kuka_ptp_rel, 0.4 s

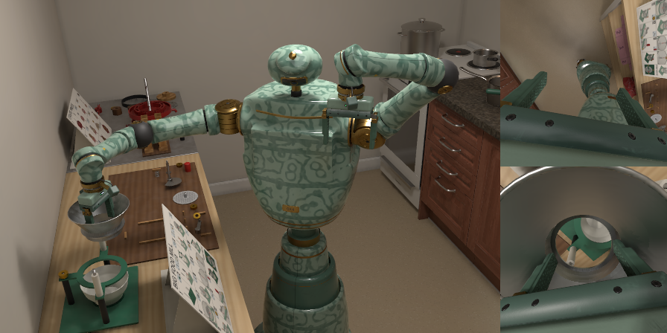R joints 87 60 -72 69 -140 123 -127, 515 -492 266, 0 0 -100, 100 3 0, 89. L joints 163 43 -120 102 -87 125 -173, 355 232 545, 7 0 -100, 0 -100 0, 110. Torso joints 386. Base. Camera 1633 480 1168, -82 -34 -47, -35 93 -6

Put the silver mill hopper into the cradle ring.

R: PTP_REL {A1 -0.03, A2 0.10, A3 0.03, A4 0.07, A5 0.05, A6 -0.03, A7 -0.01}
R: GRIP(95.0)
L: PTP_REL {A1 0.04, A2 -0.04, A3 0.07, A4 0.06, A5 0.05, A6 0.01, A7 0.10}
SET_base({forward 12.2, left 7.3, turn_left 0.05})
